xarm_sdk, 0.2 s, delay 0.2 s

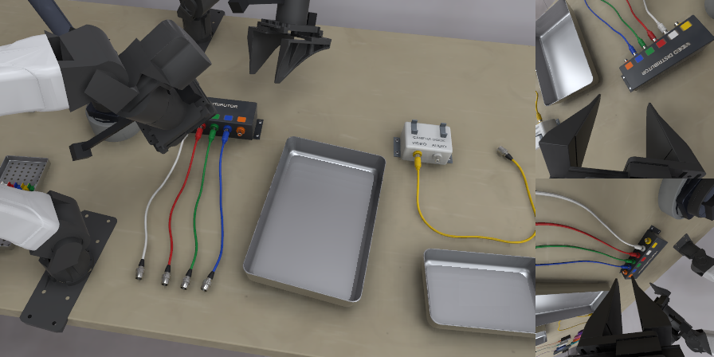R 174 -105 130, 10 58 -81, -72 60 35, 22. L 270 105 102, 2 -55 -84, -75 54 -37, 75. Camera 438 -538 693, -14 57 -81, 97 25 1
right.set_servo_cartesian([173.7, -105.3, 130.1, 156.8, 28.2, -141.6])
right.set_gripper_position(245)
left.set_servo_cartesian([270.2, 105.4, 101.6, -156.1, -23.8, -136.0])
left.set_gripper_position(850)

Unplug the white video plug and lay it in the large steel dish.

right.set_servo_cartesian([156.7, -65.6, 117.6, 170.0, 31.6, -111.1])
left.set_servo_cartesian([270.2, 105.3, 101.6, -156.1, -23.8, -136.0])
